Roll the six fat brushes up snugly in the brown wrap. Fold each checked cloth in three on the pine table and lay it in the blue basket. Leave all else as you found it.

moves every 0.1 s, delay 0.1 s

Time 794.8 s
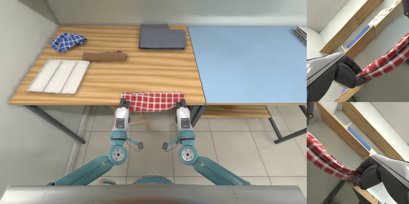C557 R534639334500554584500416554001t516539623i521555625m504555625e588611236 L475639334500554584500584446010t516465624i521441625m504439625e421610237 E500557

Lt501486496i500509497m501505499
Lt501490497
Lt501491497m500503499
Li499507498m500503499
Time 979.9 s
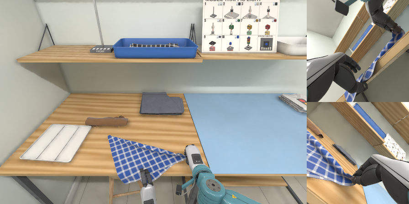C534 R543638348500581558499442581000t513541625i520550625m504548625e604604259 L496650326477541588510591460043t515482624i521425625m504423625e450618253 E500534

L501498495t500495500i500503500m500502500
L500497496t500499500m500502500
L500498495499500500500t500496500i500504500m500505500
L501498495t500497500m500505500
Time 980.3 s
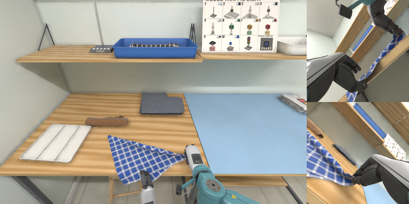C534 R543638348500581558499442581000t513541625i520550625m504548625e604604259 L497649324477542588510591459036t515479624i521429625m504427625e449618253 E500534

L500498495t500496500i500504500m500505500
L500497495t500499500i500501500m500501500
L500497496499500500500t500494499i500504499m500502499
Lt499500500i500501500m500501500
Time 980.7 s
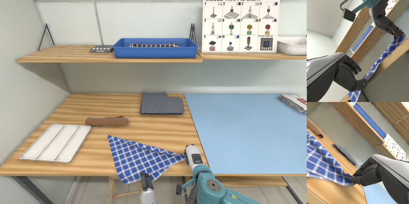C534 R543638348500581558499442581000t513541625i520550625m504548625e604604259 L497648322477542588510591459030t516476624i521432625m504430625e447618252 E500534

L500500499t500495499i500503500m500502500
Lt500501500i500499500
Lt500497500i500501500
Lt500502500i500498500
hold
Lt500505500i500496500m500497500
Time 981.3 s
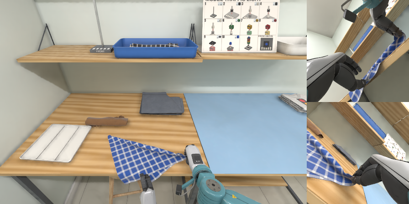C534 R543638348500581558499442581000t513541625i520550625m504548625e604604259 L497648322477543587510590459028t515475624i521432625m504431625e447618252 E500534

L500501502501500499500i500496500
L500502503t500503500m500497500
L501502504t500505500i500495500m500495500
L500503504t500503500i500497500m500497500
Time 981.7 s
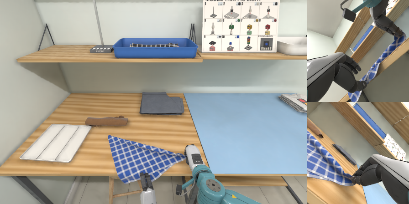C534 R543638348500581558499442581000t513541625i520550625m504548625e604604259 L497648323477542588511591459036t515479624i521427625m504427625e448618252 E500534

L500504503501500500500t500506500i500494500m500494500
L500505503t500503500i500498500m500497500
L500505503t500507500i500494500m500493500
L500504503t500503500i500498500m500498500
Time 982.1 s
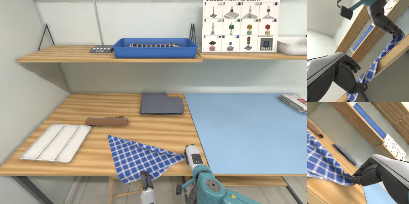C534 R543638348500581558499442581000t513541625i520550625m504548625e604604259 L497650325477541588511591460050t515485624i521421625m504420625e450618253 E500534

L500504504t500507500i500493500m500494500
L500504505t500502500i500498500m500499500
L500503505t500506500i500494500m500494500
L500503504t500501500i500499500m500499500
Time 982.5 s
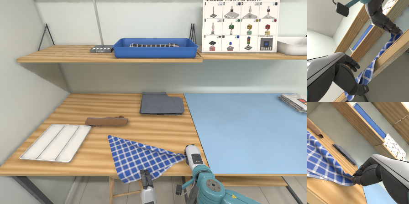C534 R543638348500581558499442581000t513541625i520550625m504548625e604604259 L497652326477541588511591460057t515489624i521417625m504417625e452618253 E500534

L500503504t500506500i500494500m500494500
L500504505t500505500i500495500m500495500
L500503505
L500501505
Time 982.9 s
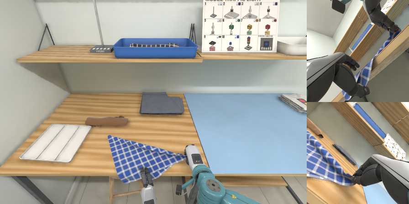C534 R543638348500581558499442581000t513541625i520550625m504548625e604604259 L497653329477541588511591460069t515495624i521411625m504411625e453617254 E500534

L500500506
L500500506
L500500506
L500500506
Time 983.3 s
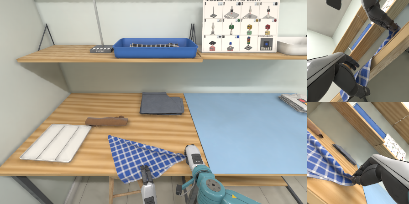C534 R543638348500581558499442581000t513541625i520550625m504548625e604604259 L497653331477541588511591460069t515495624i521411625m504411625e454617255 E500534

L500500506
L500499505t500498500i500502500m500502500
L500498502
L500498499t500496500i500504500m500504500
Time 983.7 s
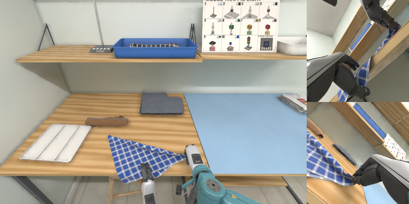C534 R543638348500581558499442581000t513541625i520550625m504548625e604604259 L497653333477541588511591460066t515494624i521413625m504412625e455616256 E500534

L500498498t500495500m500501500
L500497498t500498500i500501500
L500497498t500498500i500501500m500501500
L500497498t500495500i500504500m500502500
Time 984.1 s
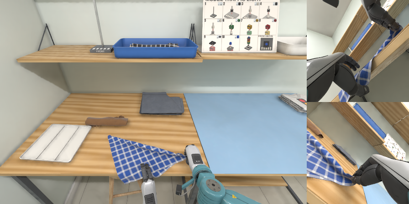C534 R543638348500581558499442581000t513541625i520550625m504548625e604604259 L497652332477541588511591460062t515491624i521415625m504414625e453616256 E500534

Lt500497500m500503500
L500498498t500496500i500505500m500505500
L501498497i500504500m500505500
L501498495t500496500i500504500m500505500
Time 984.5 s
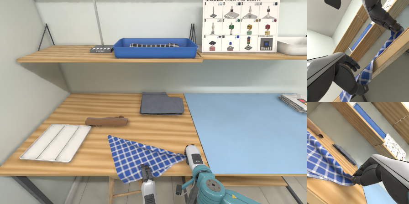C534 R543638348500581558499442581000t513541625i520550625m504548625e604604259 L497651331477541588511591460051t515486624i521421625m504419625e453617255 E500534

L501498495t500499500i500501500m500501500
L500499495t500495500i500503500m500501500
L500499494t500498500i500503500m500503500
L501498495i500502500m500501500
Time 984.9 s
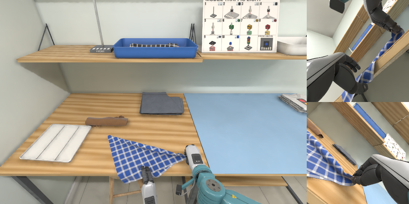C534 R543638348500581558499442581000t513541625i520550625m504548625e604604259 L497650329477541588511591460045t515483624i521423625m504421625e452617254 E500534

L501498496t500501500
L500498497t500496500i500505500m500505500
L500498498499500500500m500505500
L500498498i500505500m500505500
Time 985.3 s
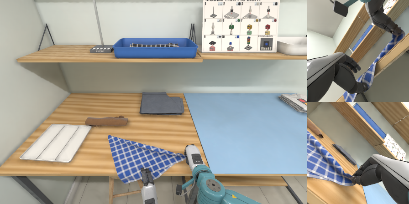C534 R543638348500581558499442581000t513541625i520550625m504548625e604604259 L497649327477542588511591460039t515480624i521428625m504426625e451617254 E500534

L500497498499500500500t500497500i500504500m500505500
Lt500497500m500505500
L500499499t500497500
Lt500500501m500501500
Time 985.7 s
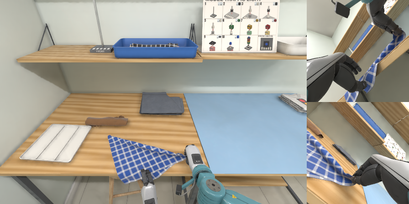C534 R543638348500581558499442581000t513541625i520550625m504548625e604604259 L497648327477543588511590459030t515477624i521432625m504431625e450618253 E500534

Lt500496499i500504499m500501499
Lt500498500i500501500m500501500
Lt500496499i500502500m500502500
Lt500501501i500498501m500499501
Lt500500501m500499500
Lt500501500m500499500
Lt500503500i500496500m500496500
L500500498
